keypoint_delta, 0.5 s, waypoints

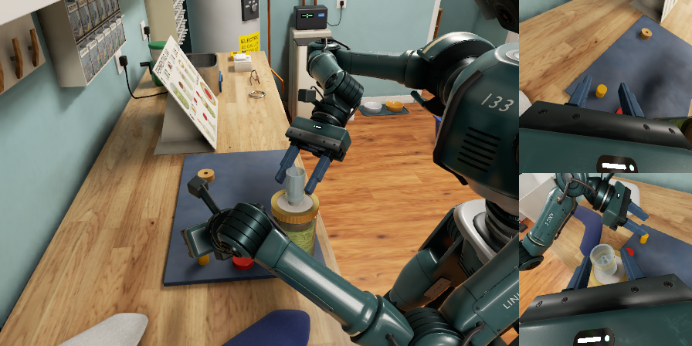R 56 391 592, -49 58 -65, -80 0 60, 52. L -118 478 555, -43 60 68, 85 0 53, 50. Base. Camera 578, -1 53 85, 100 2 0

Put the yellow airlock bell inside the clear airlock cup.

R504466580528508487482509519 L500500500 B500500500
